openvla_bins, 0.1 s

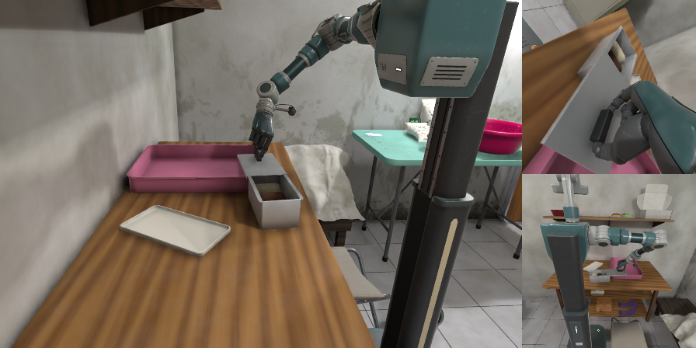R -10 -69 1168, -36 89 27, 20 36 -91, 33, tips 15 13 124, 15 77 125, 6 45 62, -11 42 56, -22 42 51. Base. Camera 476, 3 -93 -37

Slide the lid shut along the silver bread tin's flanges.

130 131 120 128 127 127 47 128 128 128 128 128 128 128 128 128 128 128 128 128 128 128 128 128 128
